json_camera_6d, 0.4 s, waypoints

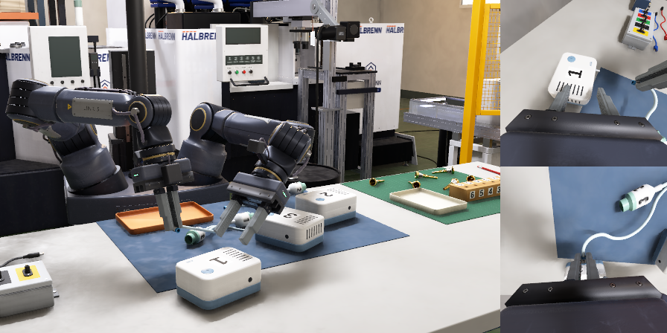R -150 112 1140, 21 98 -1, 76 -16 63, 9. L -32 124 1089, -50 76 -41, -77 -16 62, 52. Camera 466, 0 -97 -24
{"right": {"position": [-0.150, 0.112, 1.140], "rotation": [-0.619, 0.138, 0.773, 0.757, -0.157, 0.635], "gripper": 0.009}, "left": {"position": [-0.032, 0.124, 1.089], "rotation": [-0.407, -0.625, -0.666, -0.765, -0.165, 0.622], "gripper": 0.052}}

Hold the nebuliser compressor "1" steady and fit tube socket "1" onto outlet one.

{"right": {"position": [-0.150, 0.112, 1.140], "rotation": [-0.620, 0.137, 0.773, 0.756, -0.157, 0.635], "gripper": 0.000}, "left": {"position": [-0.041, 0.126, 1.066], "rotation": [-0.431, -0.629, -0.647, -0.743, -0.159, 0.650], "gripper": 0.110}}
